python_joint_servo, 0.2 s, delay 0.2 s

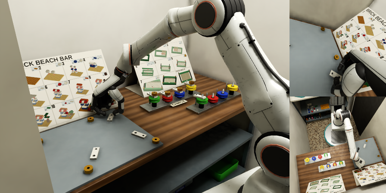R joints -11 34 86 19 48 -76, 697 216 844, -6 -10 -99, 57 81 -12, 14, tips 24 41 155, 25 92 157, 9 62 105, -14 57 94, -30 55 85. Torso joints 427. Base. Camera -155 471 1330, 81 -41 -41, -45 -89 -1
arm.servo_j([-0.200, 0.587, 1.503, 0.325, 0.839, -1.333])
arm.gripper.move(0.014)
arm.move_thumb(0.024, 0.041, 0.155)
arm.move_index(0.025, 0.092, 0.157)
arm.move_middle(0.009, 0.062, 0.105)
arm.move_ring(-0.014, 0.057, 0.094)
arm.move_little(-0.030, 0.055, 0.085)
torso.move(0.427)
base.move(0.000, 0.000, 0.000)

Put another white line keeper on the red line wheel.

arm.servo_j([-0.198, 0.589, 1.506, 0.329, 0.835, -1.337])
arm.gripper.move(0.015)
arm.move_index(0.024, 0.091, 0.157)
arm.move_ring(-0.014, 0.057, 0.093)
arm.move_little(-0.030, 0.056, 0.085)
